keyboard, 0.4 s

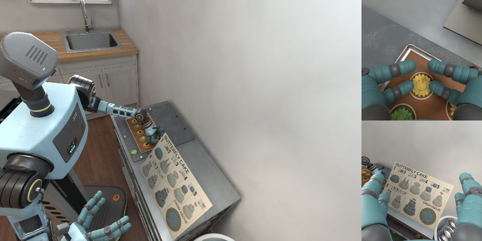R -127 588 177, 63 7 77, 76 -26 -59, 112, tips 19 -66 131, 19 66 131, -19 66 131, -19 -66 131. L -12 958 727, 59 74 -33, -49 0 -87, 13, tips 19 15 108, 19 -14 107, -19 -19 110, -19 19 110. Base. Camera 988, 10 71 70, 99 -14 0

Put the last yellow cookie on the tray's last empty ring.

L> r2 z8 thumb 0 6 2 index 0 -6 2 middle 0 -6 2 ring 0 5 2
